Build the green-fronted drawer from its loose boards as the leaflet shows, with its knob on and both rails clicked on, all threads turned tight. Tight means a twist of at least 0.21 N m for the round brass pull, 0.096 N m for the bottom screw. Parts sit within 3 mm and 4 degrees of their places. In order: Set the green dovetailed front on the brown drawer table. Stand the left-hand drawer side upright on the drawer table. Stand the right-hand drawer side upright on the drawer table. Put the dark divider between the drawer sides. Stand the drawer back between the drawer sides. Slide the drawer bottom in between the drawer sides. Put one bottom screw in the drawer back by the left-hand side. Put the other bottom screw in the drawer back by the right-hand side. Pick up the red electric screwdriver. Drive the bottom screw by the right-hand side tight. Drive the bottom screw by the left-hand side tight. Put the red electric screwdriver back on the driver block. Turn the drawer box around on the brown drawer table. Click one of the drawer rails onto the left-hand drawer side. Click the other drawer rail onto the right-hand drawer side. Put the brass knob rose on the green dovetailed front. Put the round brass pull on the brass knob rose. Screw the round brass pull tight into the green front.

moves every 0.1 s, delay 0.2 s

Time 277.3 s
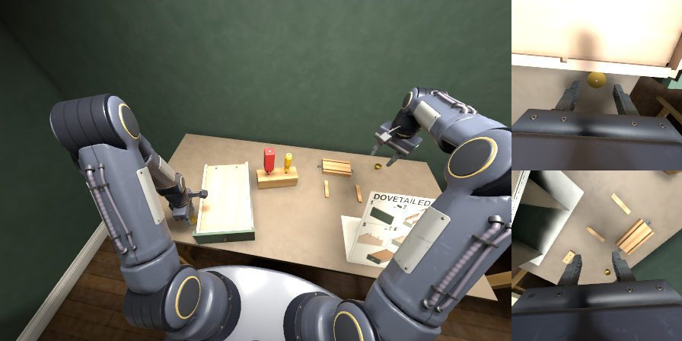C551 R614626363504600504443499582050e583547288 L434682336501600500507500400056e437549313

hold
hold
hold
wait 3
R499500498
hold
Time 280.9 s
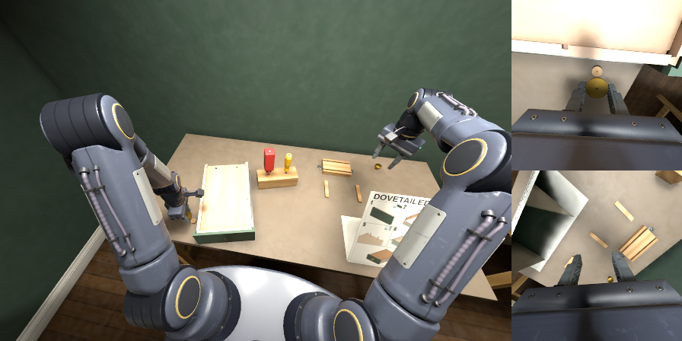C551 R615627363500600500442500582050e586551291 L431679336500600500507500400036e436547310

hold
B501499503
B502495513
B504490528
B507485542
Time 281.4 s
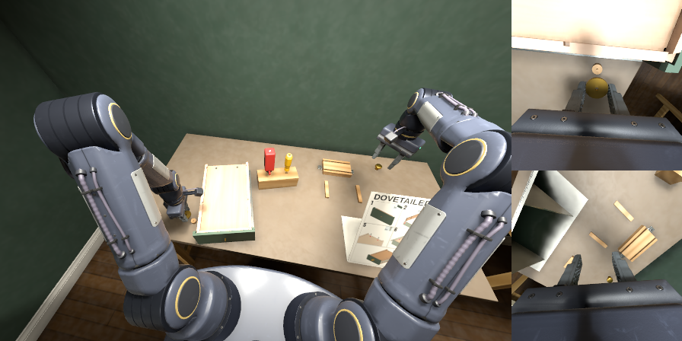C551 R615627363500600500443500582050e586551291 L431679336500600500507500400036e437546309

B509480554
B511477563
L500499499 B512475571
B513474574
B513474574
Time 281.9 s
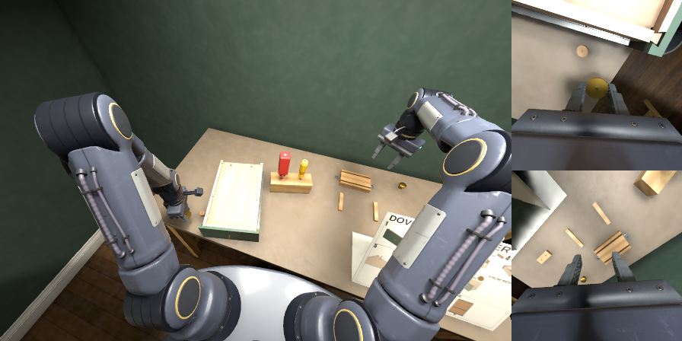C551 R615627363500600500442500582050e586551289 L431678336500600500507500400036e437546311

B512475571
B511478564
R499499498 B510480556
B507484543
B504490529
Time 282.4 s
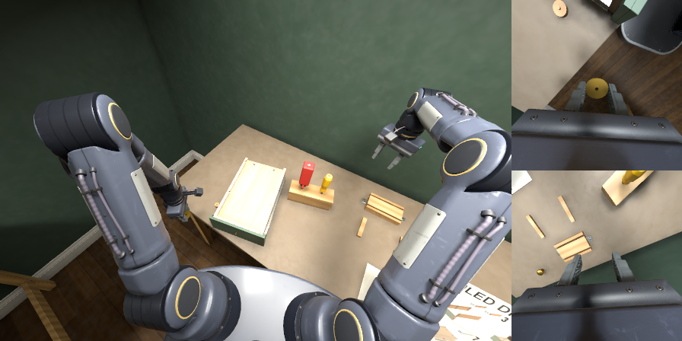C551 R615627363500600500442500582050e586551289 L430678336500600500507500400036e437546310

B502495514
hold
hold
R512506491500497500500
R525513483500493500500
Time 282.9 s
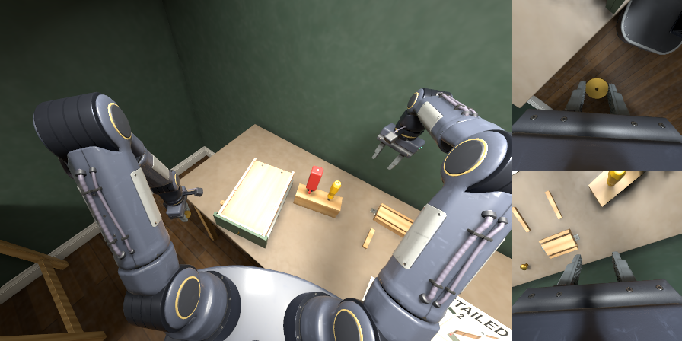C551 R615627362500600500442500582050e586551291 L431678336500600500507500400036e436546309

R538519475500490500500
R545523470500488500500
R548525468500487500500
R549526467500487500500
R549525467500487500500
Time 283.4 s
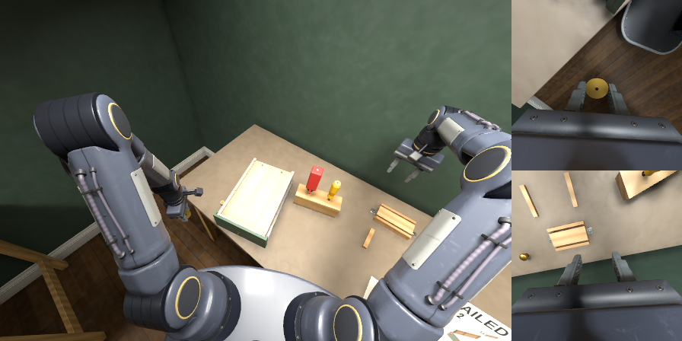C551 R631636352500600500430500572050e593552288 L431678336500600500507500400036e436546309

R548525468500487499500
R548525469501487499500
R547525468500487500500
R549525467500487500500
R548525468500487499500
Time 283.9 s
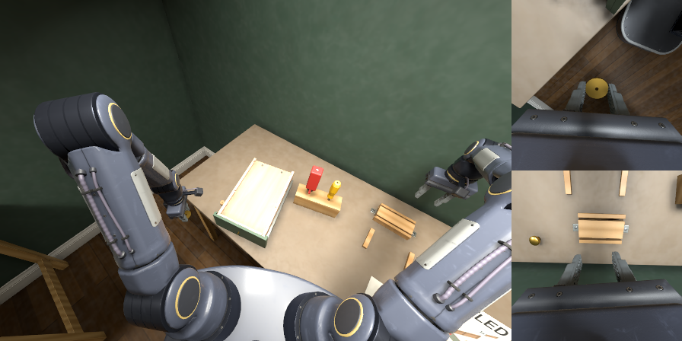C551 R658650335500600500415500553050e606559284 L431678336500600500507500400036e436546309

R548524468501487499500
R547524469501487500500
R548525468500487499500
R546527469500487499500
R535529476500490499500
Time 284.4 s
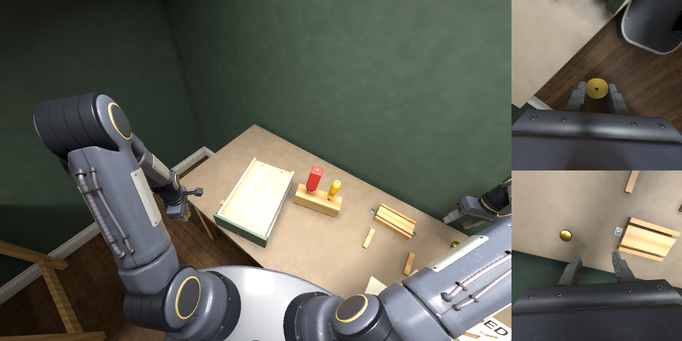C551 R684664318499600500405499531050e621574279 L430678336500600500507500400036e436546309

R524532483500493500500
R511528492
R503522497
R500511500
hold
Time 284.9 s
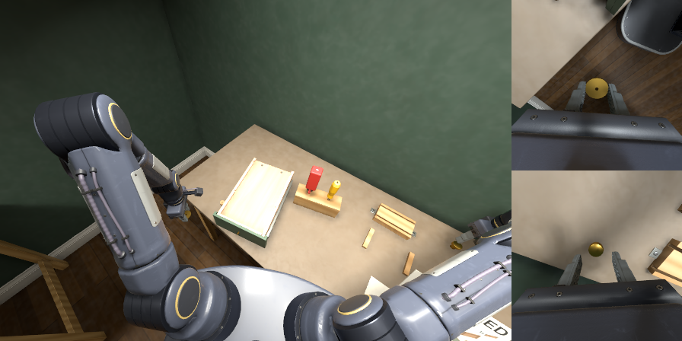C551 R697680309499600500402499518050e630596276 L430678336500600500507500400036e436546309

hold
hold
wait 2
R497498501
hold
hold
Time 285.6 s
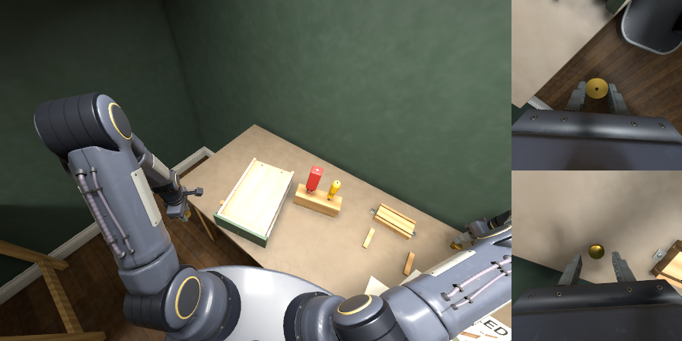C551 R698682309500600500402500518050e631598277 L430678336500600500507500400036e436546309

hold
R499505499
R500512499
R500515499
R500515500
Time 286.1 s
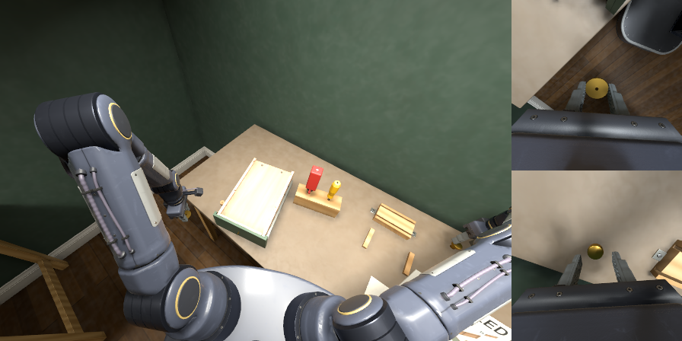C551 R697683309499600500402500518050e631598277 L430678336500600500507500400036e436546309

R500514500500500499500
R500514499500500499460
R500508499500500500460
R499502499500500500460
hold
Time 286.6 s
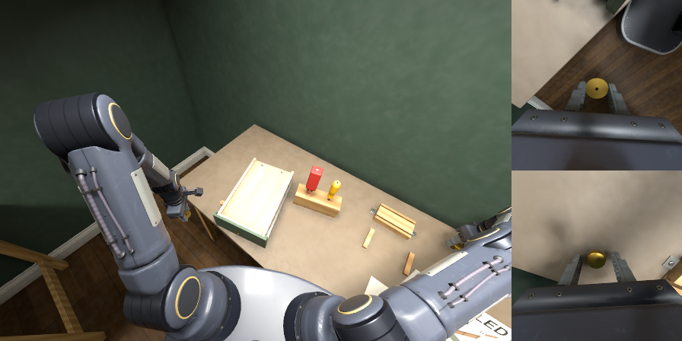C551 R698691309500600500402500518050e632605278 L430678336500600500507500400036e436546309

R499498499500500500465
hold
hold
hold
R499489500
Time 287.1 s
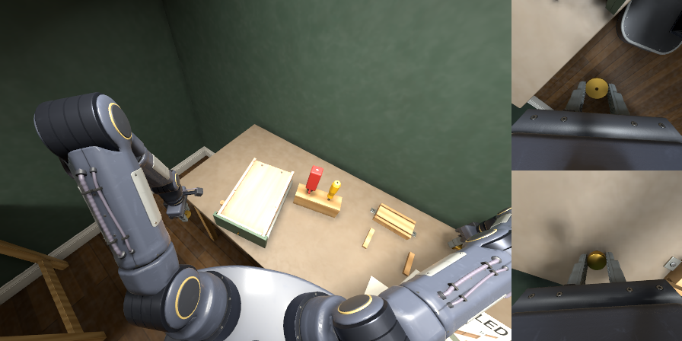C551 R698691309500600500402500518031e632606278 L430678336500600500507500400036e436546309

R498478500
R497467499
R494461498
R484454497
R473449496
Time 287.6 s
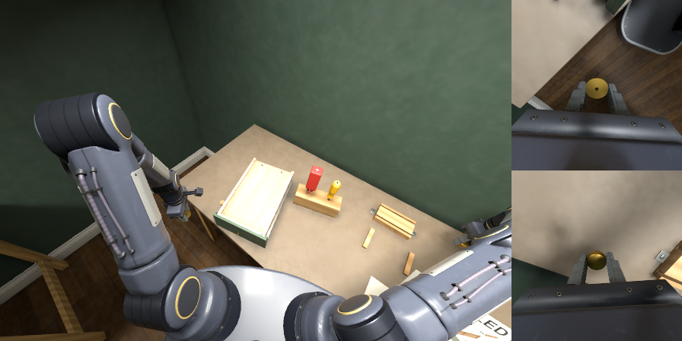C551 R697682309500600500402500518031e631599277 L430678336500600500507500400036e436546309

R467446494
R465448494500500500500
R464447494
R464449494
R464449494
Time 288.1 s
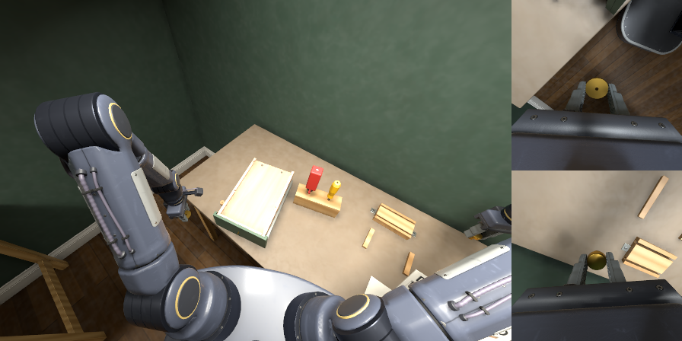C551 R681653307501600500402501518031e618564270 L430678336500600500507500400036e436546310

R464448494
R464447494
R464448494
R465448495
R466450495
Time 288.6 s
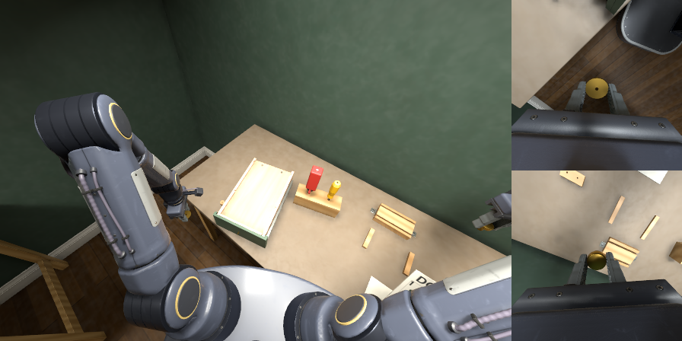C551 R664629305501600500402501518031e605548262 L430678336500600500507500400036e436546310

R472458495
R478468496
R488483498
hold
hold
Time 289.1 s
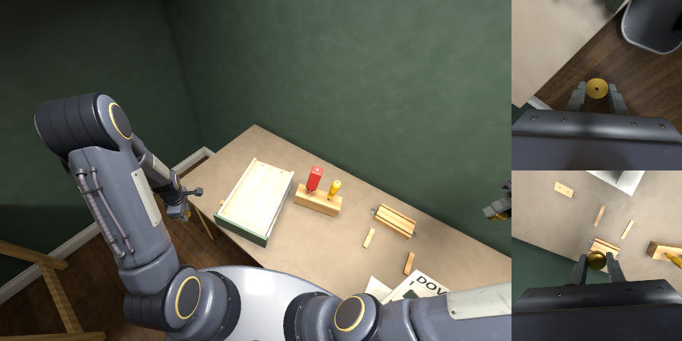C551 R650608303501600500402501518031e592538251 L431678337500600500507500400036e436546310

hold
hold
hold
R500499498
hold
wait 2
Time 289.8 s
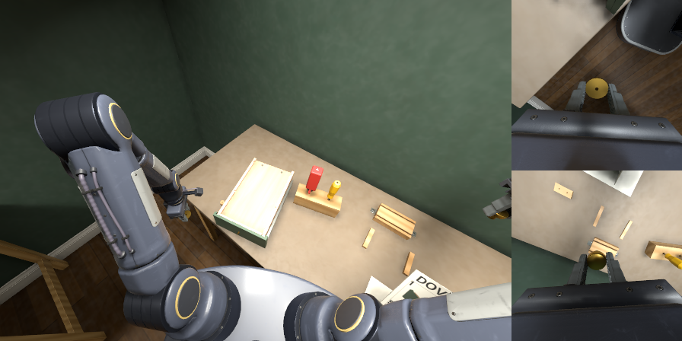C551 R650607303500600500402500518031e592538251 L431678337500600500507500400036e436546310

B499501500
B495505496
B489511491
B482517486
B476523481
B472528476
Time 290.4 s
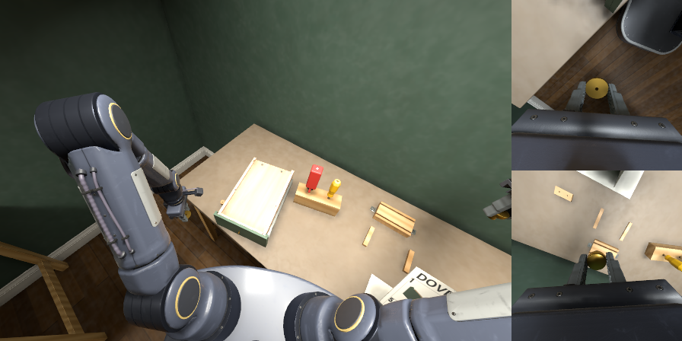C551 R649608302500600500402500518031e591538250 L430678336499600500507500400036e436546309

B467533472
B462538468
B459542466
B456545463
B454547460
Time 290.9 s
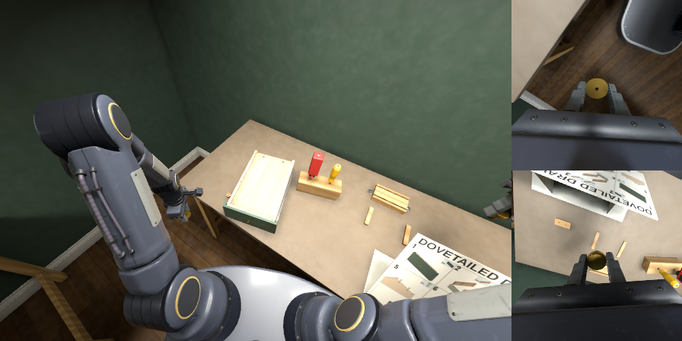C551 R649607302500600500402500518031e589538247 L430678336500600500507500400036e434546308

B452549459
B450551458
B449552457
B451551458
B451551459
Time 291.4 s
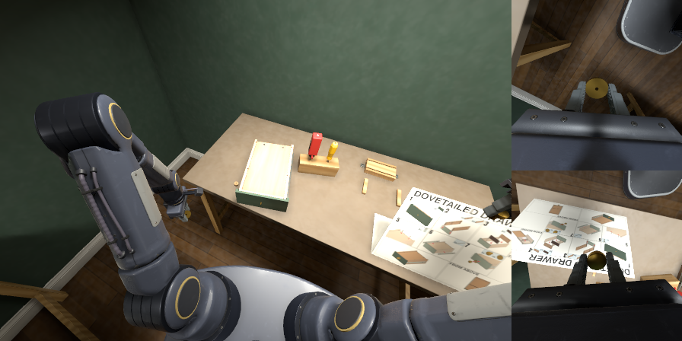C551 R650607303500600500402500518031e589538247 L430678336500600500507500400036e434546308

B453549460
R499499499 B455545462
B458542464
B461539467
B466535471
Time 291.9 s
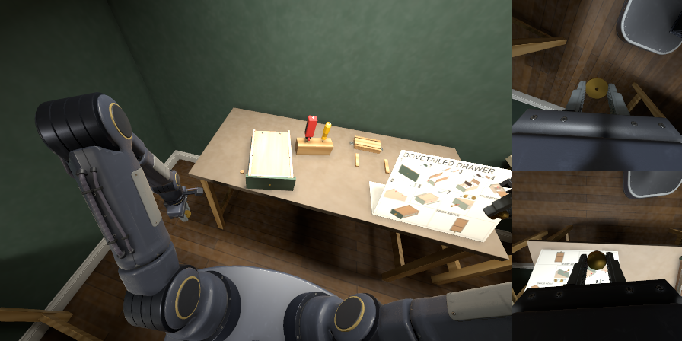C551 R650607303500600500402500518031e590538248 L431678337500600500507500400036e435546309

B471530475
B475525479
B480519484
B486514489
B493507494
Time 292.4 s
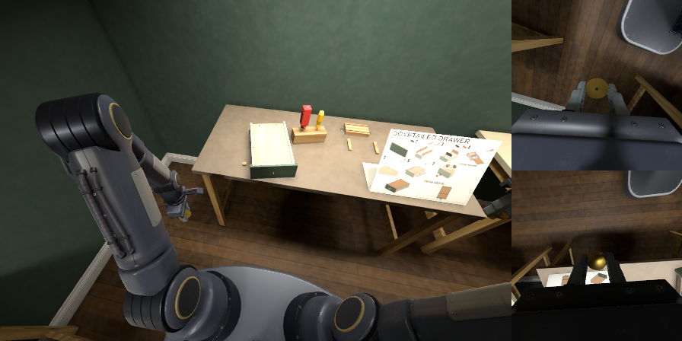C551 R650607303500600500402500518031e592538251 L431679337500600500507500400036e437546310

hold
hold
hold
hold
hold
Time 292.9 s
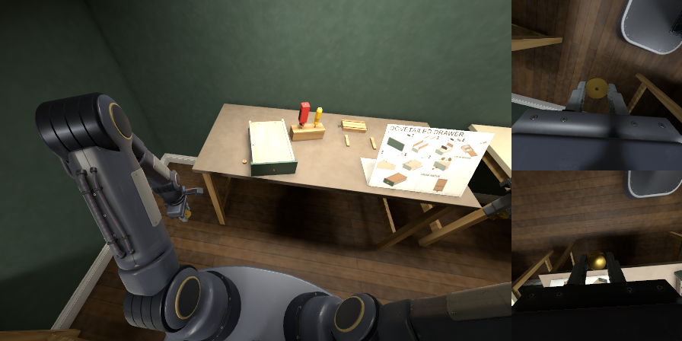C551 R650607303500600500402500518031e592538251 L430678337500600500507500400036e436546310

R492505506501505505500 L512496506505496497500
R483512514502511511500 L527491514511492493500
R476519520503516517500 L539487520516489490500
R471522525504520521500 L547486524519487487500
R469523527504522522500 L550488526520486486500
